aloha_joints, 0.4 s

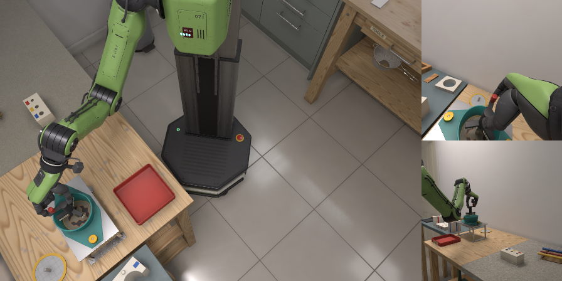R joints 35 17 98 -92 42, 637 -299 245, 23 14 -96, 74 -67 8, 26, tips 15 17 124, 14 73 125, 6 43 64, -10 42 57. Torso joints 817. Base. Camera 808 159 1166, -43 -7 -90, -15 99 -1
[0.605, 0.301, 1.718, -1.614, 0.731, 0.27, 0.015, 0.017, 0.124, 0.014, 0.073, 0.125, 0.006, 0.043, 0.064, -0.010, 0.042, 0.057, 0.817, 0.000, 0.000, 0.000]

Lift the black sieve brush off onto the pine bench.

[0.604, 0.413, 1.895, -1.843, 0.864, 0.12, 0.016, 0.038, 0.120, 0.018, 0.053, 0.121, 0.006, 0.044, 0.063, -0.010, 0.042, 0.056, 0.817, 0.000, 0.000, 0.000]
